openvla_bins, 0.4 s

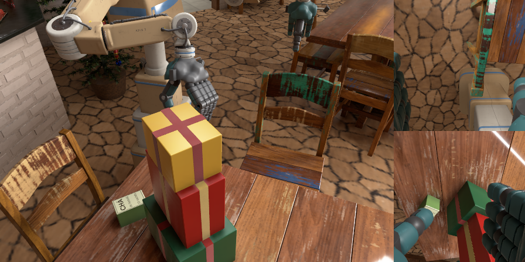R -32 -49 979, 2 94 35, 88 15 -45, 77, tips 0 -53 181, 43 50 184, 14 50 184, -14 50 184, -43 50 184. L 486 -445 1514, 5 78 62, -31 60 -74, 156, tips 0 97 180, 43 -93 183, 14 -93 183, -14 -93 183, -43 -93 183. Camera 1636, -5 -79 -62

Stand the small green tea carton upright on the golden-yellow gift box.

87 187 136 127 169 154 128 128 128 128 128 128 128 128 128 128 128 128 128 128 128 128 128 128 128 128 128 128 255 128 128 128 128 128 128 128 128 128 128 128 128 128 128 128
